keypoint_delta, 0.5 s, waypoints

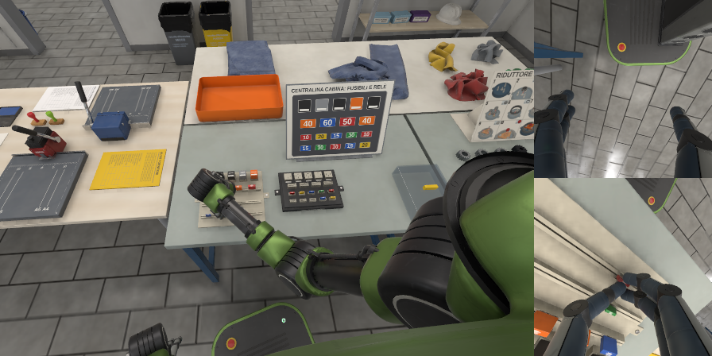R -159 822 400, -13 99 -10, -64 -16 -75, 0, tips 0 -5 143, 12 8 146, -12 2 144. L -271 935 -69, -3 100 3, 24 4 -97, 126, tips 0 75 145, 12 -74 147, -12 -74 147. Base. Head -21 56. Camera 1655, 0 83 56, 100 0 0

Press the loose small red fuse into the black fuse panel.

R510465502499500501499500501t500511495i500487494m500494497 E500500
